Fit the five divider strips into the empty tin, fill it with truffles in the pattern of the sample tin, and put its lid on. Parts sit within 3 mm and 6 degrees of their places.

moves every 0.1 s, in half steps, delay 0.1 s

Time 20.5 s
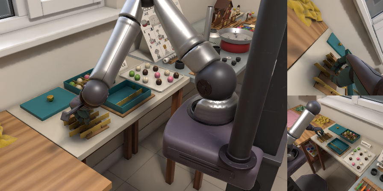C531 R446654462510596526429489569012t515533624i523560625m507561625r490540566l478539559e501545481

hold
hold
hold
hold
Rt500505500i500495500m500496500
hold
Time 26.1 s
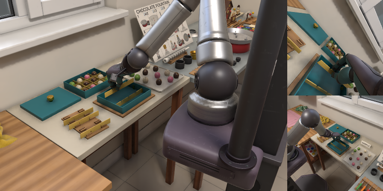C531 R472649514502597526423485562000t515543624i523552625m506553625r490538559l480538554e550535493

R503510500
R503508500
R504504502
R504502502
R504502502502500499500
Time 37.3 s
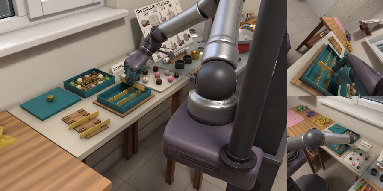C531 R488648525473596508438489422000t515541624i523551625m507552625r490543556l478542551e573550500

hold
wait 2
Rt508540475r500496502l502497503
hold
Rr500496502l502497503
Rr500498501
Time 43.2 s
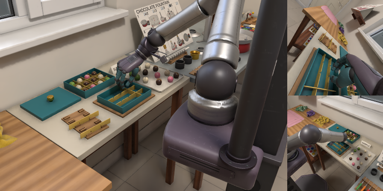C531 R480647515477597511419487443013t515533624i523561626m506560625r490540566l478539559e572544497

R457502442502548499500
R457502442502550499500
R457502442502550499500
R457504442503548500500
R455504444503548500500
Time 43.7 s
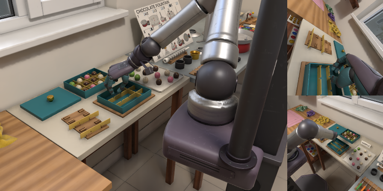C531 R471648504483597519404488475013t515533624i523561626m506560625r490540566l478539559e569539494

R456504445503548500500e451504514
R456502445502548499500e438508517
R456502445502548499500e427512520
R456504445502548499500e413514518
R456504445503548500500e400514513
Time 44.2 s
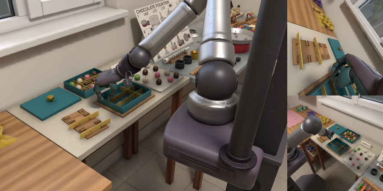C531 R462648493491597524401489508013t515533624i523561626m506560625r490540566l478539559e558540497

R456504445503550500500e390516507
R456502445503550500500e383518500
R456502445503550498500e375522494
R458502447503548498500
R458502447503548498500
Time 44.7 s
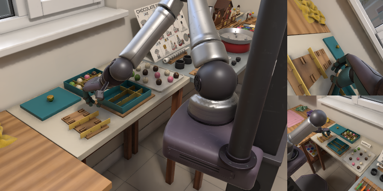C531 R452649482501596527410489542013t515533624i523561626m506560625r490540566l478539559e536543498

R458502447502548499500
R461502452502542499500
R470502460502534499500e418528477
R481500474502522499500
R492500486
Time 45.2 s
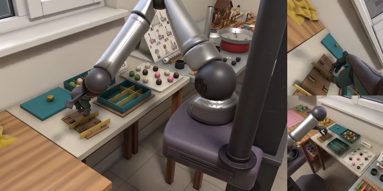C531 R445650473510596526426489567013t515533624i523561626m506560625r490540566l478539559e513548493

hold
hold
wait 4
R502500503
hold
hold
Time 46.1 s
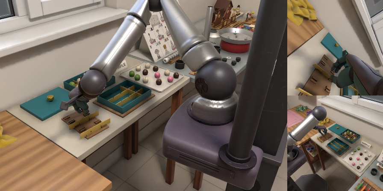C531 R444650472511596526428489569013t515533624i523561626m506560625r490540566l478539559e509550492

hold
R502500499
R502516499
R503532500501502502500
R503544500
R503542500
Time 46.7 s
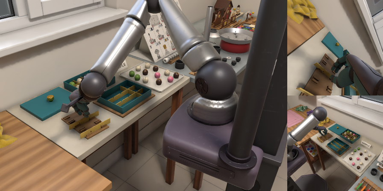C531 R444654472511596526429489569013t515533624i523561626m506560625r490540566l478539559e508552492

R503530500
hold
hold
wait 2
Rt500504501i500495500m500495500
hold
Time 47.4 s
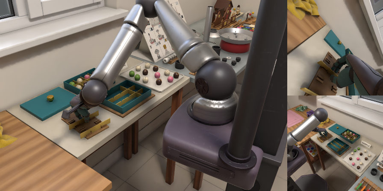C531 R444658472510596527429488570013t515533624i523561626m506560625r490540566l478539559e505555493

Rt500504500i500494500m500495500
Rt500506500i500494500m500495500
Rt500506500i500494500m500495500
Rt500505500
R502486499t501509496i499495497m500496497
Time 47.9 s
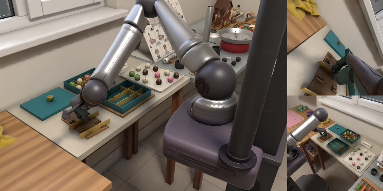C531 R444658472510596527429488570000t515539625i524553626m506553626r490540566l478539559e505555493

R502464499t503526487i496487493m499489492r500501498l501501498e518482501
R504436502500496500500t506540476i495480489m498482488r500500497
R509412508500490500500t507541474i494479489m498480488l501501497
R519416518500480500500i495478489r500500497
R529444528500468500500i495478488m498480488r500500497l500500498
